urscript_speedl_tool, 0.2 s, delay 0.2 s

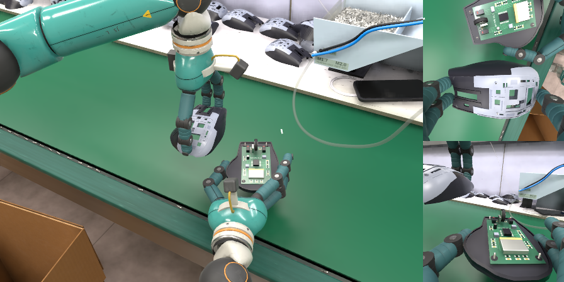R 23 547 572, 17 2 99, 98 -14 -16, 85, tips 0 -35 146, 12 73 147, -12 60 147. L -50 483 622, 0 100 3, -34 3 -94, 106, tips 0 63 146, 12 -60 146, -12 -59 147. Camera 618, -4 65 76, 100 6 0

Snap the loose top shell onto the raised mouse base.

speedl(in_tool([0.000, 0.000, 0.000, -0.05, -0.01, 0.00]), a=5) # right
rq_move(113) # right
set_thumb([0.000, 0.000, 0.000]) # right
set_index([0.000, 0.000, 0.000]) # right
set_middle([0.000, 0.000, 0.000]) # right
speedl(in_tool([0.070, 0.054, 0.004, -0.01, -0.01, -0.36]), a=5) # left
rq_move(71) # left
set_thumb([0.000, 0.000, 0.000]) # left
set_index([0.000, 0.000, 0.000]) # left
set_middle([0.000, 0.000, 0.000]) # left
